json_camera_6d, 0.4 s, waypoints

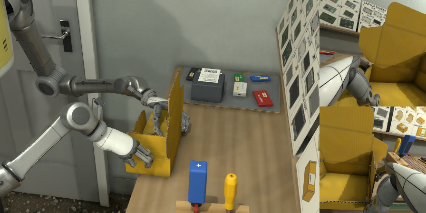R -78 156 1290, 25 58 78, 87 22 -44, 81, tips 11 3 134, 27 101 135, 7 99 135, -10 44 71. L 39 86 1472, 15 93 -34, -96 22 19, 64, tips 13 -14 131, 26 -94 136, 7 -94 135, -11 -43 71. Base. Camera 880, -1 -85 -53
{"right": {"position": [-0.078, 0.156, 1.290], "rotation": [0.427, -0.786, 0.446, 0.870, 0.223, -0.439], "gripper": 0.081, "thumb": [0.011, 0.003, 0.134], "index": [0.027, 0.101, 0.135], "middle": [0.007, 0.099, 0.135], "ring": [-0.010, 0.044, 0.071]}, "left": {"position": [0.039, 0.086, 1.472], "rotation": [-0.249, -0.295, -0.922, -0.957, 0.220, 0.187], "gripper": 0.064, "thumb": [0.013, -0.014, 0.131], "index": [0.026, -0.094, 0.136], "middle": [0.007, -0.094, 0.135], "ring": [-0.011, -0.043, 0.071]}, "base": [0.000, 0.000, 0.000]}

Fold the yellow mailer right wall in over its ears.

{"right": {"position": [-0.063, 0.157, 1.289], "rotation": [0.413, -0.789, 0.455, 0.879, 0.214, -0.426], "gripper": 0.080, "thumb": [0.011, 0.003, 0.134], "index": [0.027, 0.098, 0.135], "middle": [0.007, 0.098, 0.135], "ring": [-0.010, 0.044, 0.071]}, "left": {"position": [0.036, 0.100, 1.474], "rotation": [-0.267, -0.286, -0.920, -0.951, 0.231, 0.205], "gripper": 0.077, "thumb": [0.010, 0.003, 0.131], "index": [0.026, -0.085, 0.136], "middle": [0.007, -0.094, 0.135], "ring": [-0.011, -0.043, 0.071]}, "base": [-0.001, 0.000, 0.000]}
